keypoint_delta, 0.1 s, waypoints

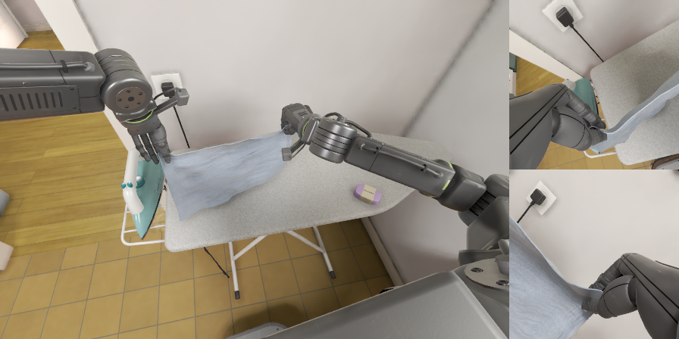R 80 427 467, -11 89 45, -31 -46 83, 0, tips 12 32 105, 16 42 105, 3 39 106, -11 40 103, -23 40 92. L -193 397 344, 18 93 -32, 43 -37 -83, 0, tips 13 -31 105, 18 -43 106, 3 -38 105, -10 -38 102, -24 -40 92. Camera 1533, 0 79 61, 100 0 0

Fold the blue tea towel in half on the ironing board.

R485479522497501500493501498t503520493i500490496m501495497r500499499l500500500 L494498487516492493514494491t501484494i499510497m501504498r500499500l500499500
